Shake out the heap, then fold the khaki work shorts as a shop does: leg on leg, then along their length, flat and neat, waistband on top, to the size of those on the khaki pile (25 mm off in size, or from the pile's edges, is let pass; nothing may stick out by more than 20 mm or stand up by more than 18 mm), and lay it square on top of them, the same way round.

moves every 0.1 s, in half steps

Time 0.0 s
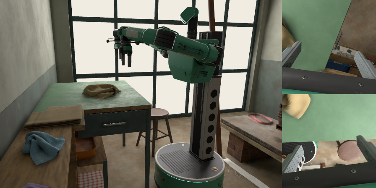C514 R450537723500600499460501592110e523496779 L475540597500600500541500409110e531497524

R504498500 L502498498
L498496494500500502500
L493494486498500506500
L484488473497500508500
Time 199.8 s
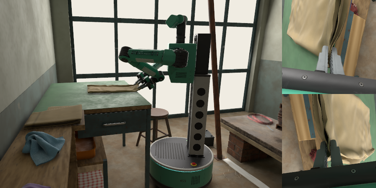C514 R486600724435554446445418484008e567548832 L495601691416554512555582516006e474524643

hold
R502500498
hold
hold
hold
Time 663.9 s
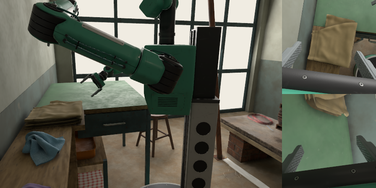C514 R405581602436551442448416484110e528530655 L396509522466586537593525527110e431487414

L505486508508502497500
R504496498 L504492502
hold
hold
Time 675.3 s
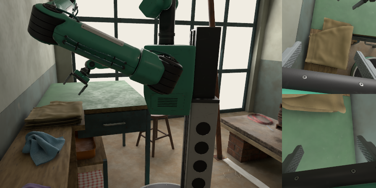C514 R383579592445572458429433478110e498536650 L397507524468586541594522527110e430488414

R551502521491494509500
R549502523493494512500
R549502523493496512500
R549502521493496510500
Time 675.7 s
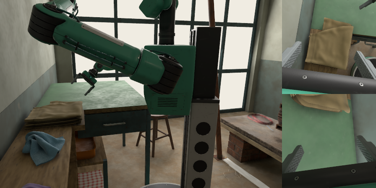C514 R393580597441565453435427480110e512535653 L397507524468586541594522527110e430488414

R547502519493496510500
R543504517493496510500
R539504517491496509500
R533502512491496509500
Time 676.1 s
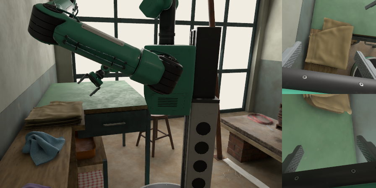C514 R402581601438558447441421482110e524532655 L397507524468586541594522527110e430488414

R525500510493496512500
R518498505493494512500
R512498503493496510500
R506498500496498506500
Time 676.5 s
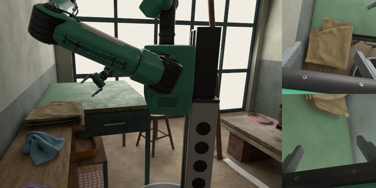C514 R405581602436551442448416484110e529530655 L397507524468586541594522527110e430488414

R504498500
hold
hold
hold
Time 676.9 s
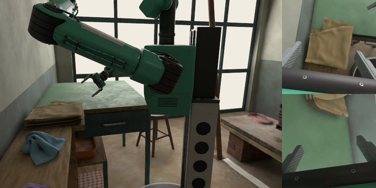C514 R405581602436550442448416485110e529530655 L397507524468586541594522527110e430488414

hold
hold
hold
hold
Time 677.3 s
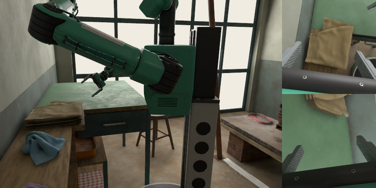C514 R405581602436550442448416485110e529530655 L397507524468586541594522527110e430488414

done
